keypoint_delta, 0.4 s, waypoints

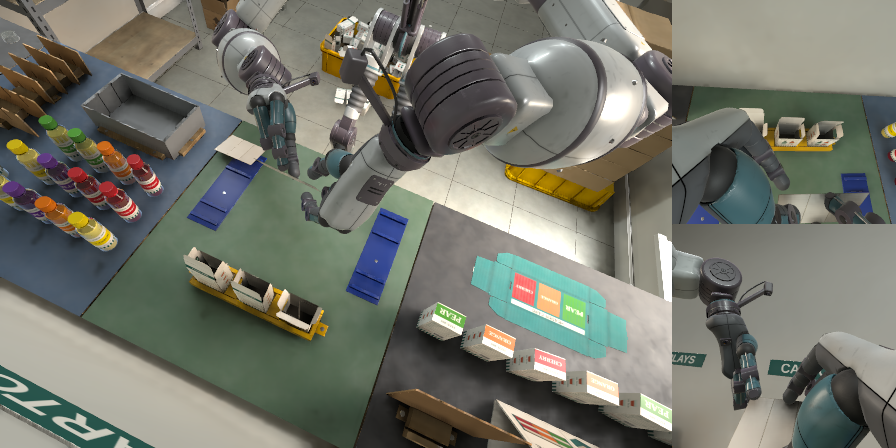R -29 433 334, 29 38 -88, -20 -87 -45, 39, tips 22 16 153, 21 95 155, 8 55 79. L 15 413 278, -40 72 57, 17 -56 81, 8, tips 22 -38 153, 23 -78 155, 9 -55 93. Base. Camera 711, 11 88 46, 99 -12 0

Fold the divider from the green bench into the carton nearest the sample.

R500500500497487493503514507t500509499i501491499m500500500 L500500500498505493501496506t500495500i501506500m500500500
